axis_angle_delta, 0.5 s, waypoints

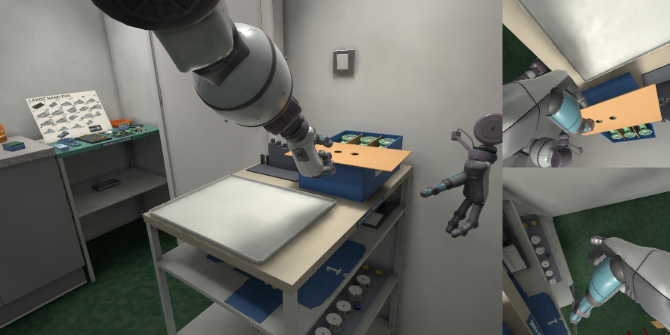R 301 -119 789, 39 72 -57, -41 -42 -81, 119, tips 21 -14 152, 30 130 154, 6 130 155. L 496 127 975, 19 -97 -15, 28 -10 96, 18, tips 21 -31 153, 22 -85 155, 9 -55 93. Base. Camera -59 763 1237, 78 -54 -33, -58 -81 -7

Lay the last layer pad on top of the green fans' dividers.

right position: 0.1 -0.1 0.0; rotation: 0.34 0.94 0.00 0.1; thumb: 0.0 0.0 0.0; index: 0.0 0.0 0.0; middle: 0.0 0.0 0.0
left position: 1.1 -3.2 2.1; rotation: 0.65 -0.02 -0.76 33.7; gripper: 1.8; thumb: 0.0 0.0 0.0; index: 0.0 0.0 0.0; middle: 0.0 0.0 0.0
